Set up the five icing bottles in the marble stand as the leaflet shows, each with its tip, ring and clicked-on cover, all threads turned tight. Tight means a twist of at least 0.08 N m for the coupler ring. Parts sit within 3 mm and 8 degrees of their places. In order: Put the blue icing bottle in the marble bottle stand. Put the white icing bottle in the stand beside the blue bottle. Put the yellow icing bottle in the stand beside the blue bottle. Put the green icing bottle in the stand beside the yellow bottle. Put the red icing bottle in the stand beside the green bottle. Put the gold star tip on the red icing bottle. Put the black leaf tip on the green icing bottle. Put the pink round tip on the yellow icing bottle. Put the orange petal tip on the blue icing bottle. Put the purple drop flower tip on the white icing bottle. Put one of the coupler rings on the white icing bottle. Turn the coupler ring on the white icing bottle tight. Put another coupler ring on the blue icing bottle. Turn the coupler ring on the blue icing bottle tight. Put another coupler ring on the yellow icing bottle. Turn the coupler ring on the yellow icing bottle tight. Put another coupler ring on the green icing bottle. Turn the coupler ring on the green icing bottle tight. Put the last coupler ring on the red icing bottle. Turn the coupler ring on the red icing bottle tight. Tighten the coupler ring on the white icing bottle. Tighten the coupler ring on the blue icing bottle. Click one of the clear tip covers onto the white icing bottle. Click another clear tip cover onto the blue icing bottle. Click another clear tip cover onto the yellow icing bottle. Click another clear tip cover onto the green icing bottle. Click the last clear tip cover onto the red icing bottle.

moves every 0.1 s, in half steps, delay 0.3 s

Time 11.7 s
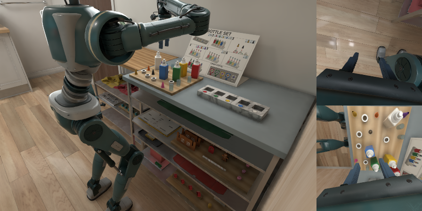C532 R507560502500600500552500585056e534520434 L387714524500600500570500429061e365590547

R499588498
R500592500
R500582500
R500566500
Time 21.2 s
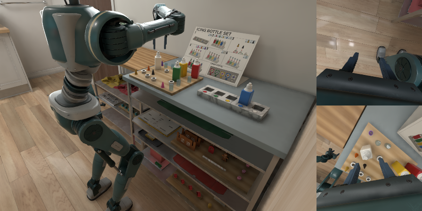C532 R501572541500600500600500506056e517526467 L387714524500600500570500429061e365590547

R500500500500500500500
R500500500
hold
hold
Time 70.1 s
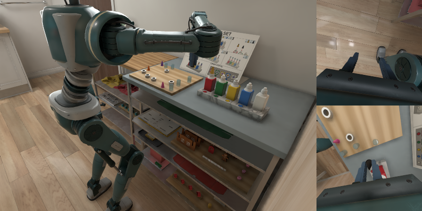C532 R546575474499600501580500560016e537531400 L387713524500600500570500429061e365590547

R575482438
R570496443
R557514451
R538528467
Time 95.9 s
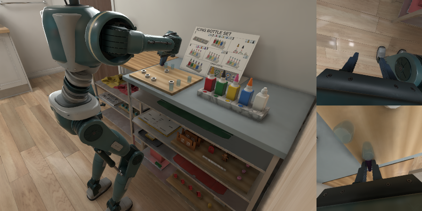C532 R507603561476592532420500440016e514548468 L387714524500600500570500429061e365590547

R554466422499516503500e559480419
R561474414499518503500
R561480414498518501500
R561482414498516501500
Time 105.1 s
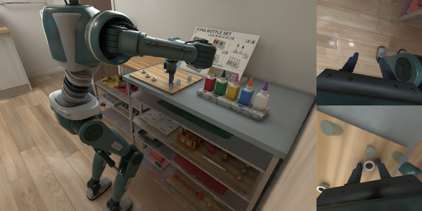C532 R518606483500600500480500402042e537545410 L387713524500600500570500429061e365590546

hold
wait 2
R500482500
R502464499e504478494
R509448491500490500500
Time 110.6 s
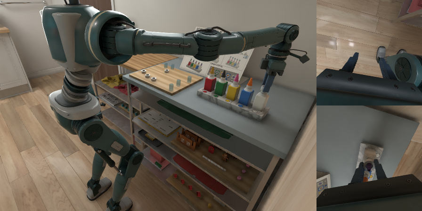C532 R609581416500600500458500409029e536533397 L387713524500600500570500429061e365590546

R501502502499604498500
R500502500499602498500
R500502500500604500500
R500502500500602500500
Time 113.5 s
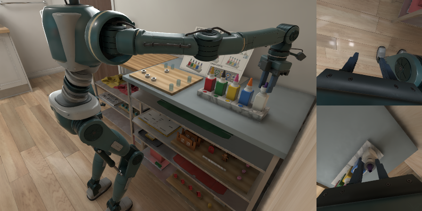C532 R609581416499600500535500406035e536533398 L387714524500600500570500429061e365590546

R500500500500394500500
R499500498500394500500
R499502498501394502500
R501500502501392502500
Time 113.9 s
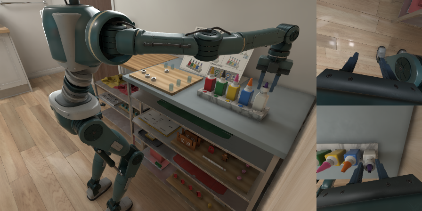C532 R609581416499600500588501453035e536533398 L387714524500600500570500429061e365590546

R501500502500394500500
R500500500500392500500
R499500498501392502500
R500500500501392502500
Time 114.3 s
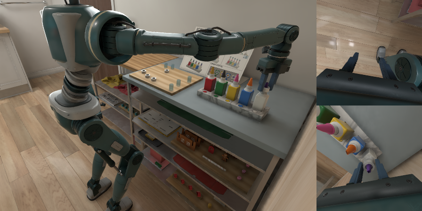C532 R609581416499600500595501532035e536533398 L387714524500600500570500429061e365590546

R500500500501396502500
R500500500501420502500
R500500500501446502500
R500500500500472500500
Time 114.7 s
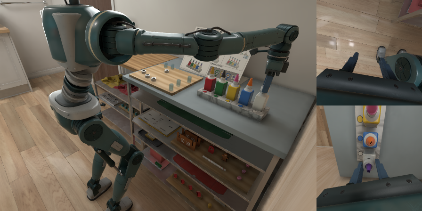C532 R609581416500600500541500591035e536533397 L387714524500600500570500429061e365590546

hold
R500500500500500500500
R500500500500500500488
hold
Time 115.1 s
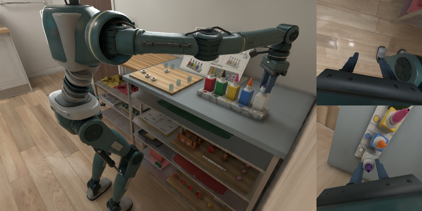C532 R609581416499600500508500600035e536533398 L387714524500600500570500429061e365590546

hold
hold
hold
hold
hold
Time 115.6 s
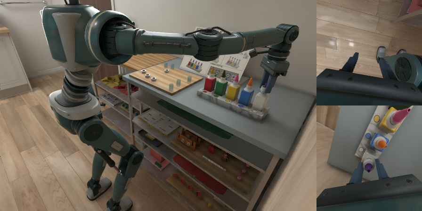C532 R609581416499600500508500600035e536533398 L387713524500600500570500429061e365590546

hold
R500500500500546500500
R500500500500592500500
R501500502499606498500
R501500502499606498500
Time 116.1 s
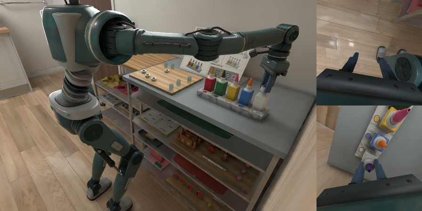C532 R609581416499600500512500599029e536533398 L387713524500600500570500429061e365590546

R500500500499606498500
R500500500500608500500e498494496 Le498500501
R500500500500608500500
R500500500499606498500
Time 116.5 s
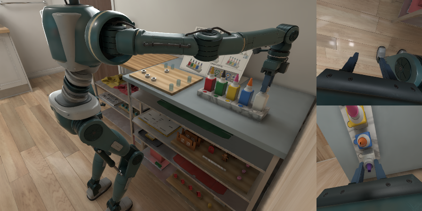C532 R609581416499600500580500560029e536533398 L387713524500600500570500429061e365590546

R498500501499608498500
R500500500500608500500
R500500500500608500500
R498500501498608501500
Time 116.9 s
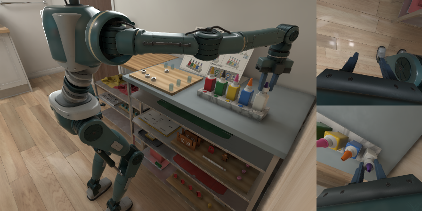C532 R609581416500600500598500482029e536533398 L387713524500600500570500429061e365590546

R498500501497608499500
R500500500499608498500
R500500500500608500500
R500500500500608500500
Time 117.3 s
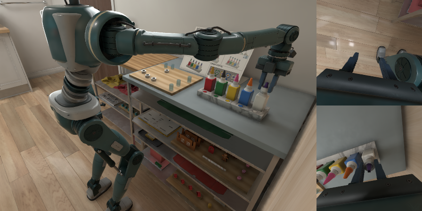C532 R609581416499600500553500415029e536533398 L387713524500600500570500429061e365590546

R500500500499606498500
R500500500499606498500
R500500500500606500500
R500500500500606500500
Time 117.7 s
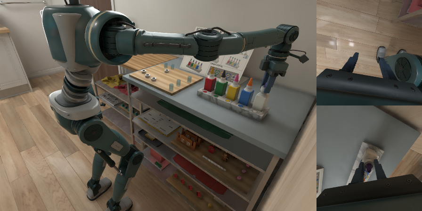C532 R609582416499600500474500403029e536533398 L387714524500600500570500429061e365590546

R500500500497608499500
R500500500497608499500
R498500501500608500500
R498500501500606500500
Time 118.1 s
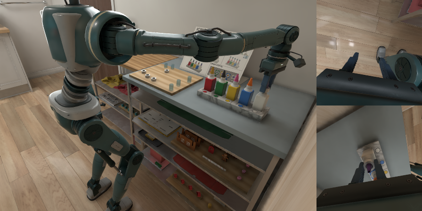C532 R609582416500600501412500452029e536534398 L387713524500600500570500429061e365590546

R500500500500608500500
R500500500500602500500
R498500501498580501500
R498500501498554501510
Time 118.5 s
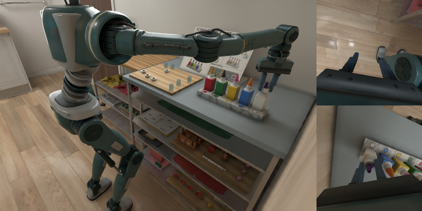C532 R609582416500600500405500532029e536534397 L387713524500600500570500429061e365590546

R498500501500528500507
hold
R499500498500502500500
hold
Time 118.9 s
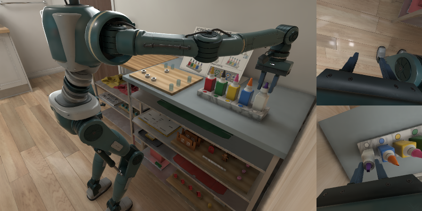C532 R609582416500600500435500576037e536534398 L387714524500600500570500429061e365590546

hold
R500500500501454502500
R500500500501408502500
R500500500500394500500
R500500500500392500500
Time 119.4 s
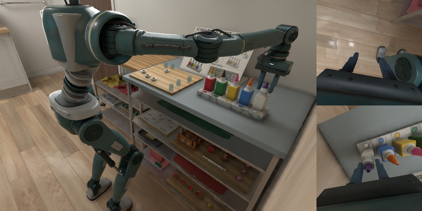C532 R609582416500600500433500574036e536534398 L387714524500600500570500429061e365590546

R500500500501392502500
R501500502501394502500
R500500500503394501500
R500500500503392501500
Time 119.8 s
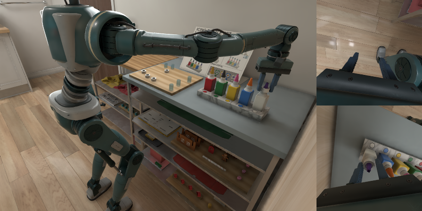C532 R609582416500600500401500513036e536534397 L387713524500600500570500429061e365590546

R502500499500392500500
R500500500500392500500
R500500500500392500500
R500500500501394502500
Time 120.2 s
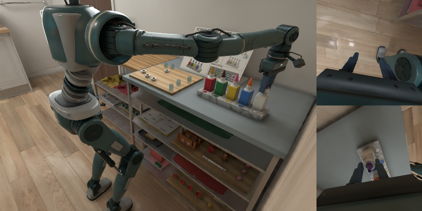C532 R609582416499600501430500429036e536534398 L387713524500600500570500429061e365590546

R500500500501392502500
R500500500503392501500
R502500499502392499500
R500500500500392500500
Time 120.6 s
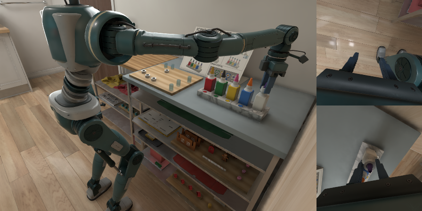C532 R609582416499600500494500400036e536534398 L387713524500600500570500429061e365590546

R500500500500394500500
R500500500501394502500
R500500500501394502500
R500500500501392502500
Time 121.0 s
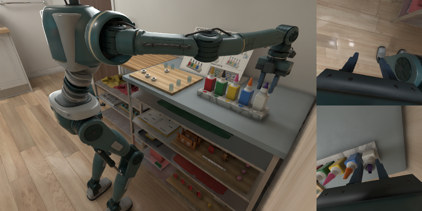C532 R609582416500600500570500428036e536534397 L387713524500600500570500429061e365590546

R500500500501392502500
R500500500501394502500
R500500500502392499500
R500500500502392499500
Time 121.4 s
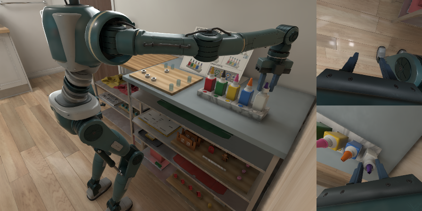C532 R609582416499600500600501502036e536534398 L387714524500600500570500429061e365590546

R500500500501394502500
R500500500501396502500
R500500500500420500500
R500500500500446500500
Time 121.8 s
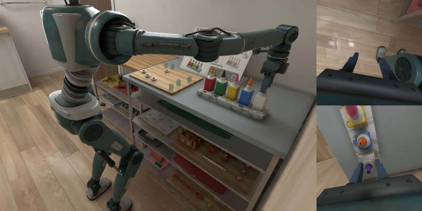C532 R609582416500600500567500574036e536534397 L387713524500600500570500429061e365590546

R500500500500472500500
hold
R500500500
R500500500500500500488
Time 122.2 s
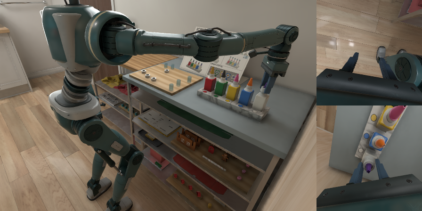C532 R609582416500600500512500599036e536534397 L387713524500600500570500429061e365590546

hold
hold
hold
hold
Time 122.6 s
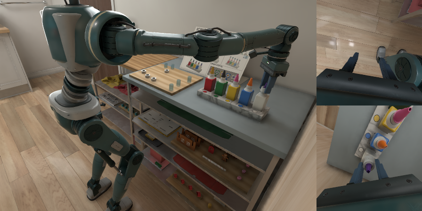C532 R609582416500600500508500600030e536534397 L387713524500600500570500429061e365590546

hold
R500500500500546500500e501492502 Le500500500
R500500500500592500500
R498500501500606500500
R498500501500608500500
R500500500498608501500
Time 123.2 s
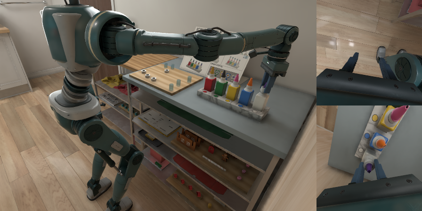C532 R609582416500600500522500598029e536533397 L387713524500600500570500429061e365590546

R500502500498608501500
R498500501497606499500
R500502500499608498500
R500502500500608500500
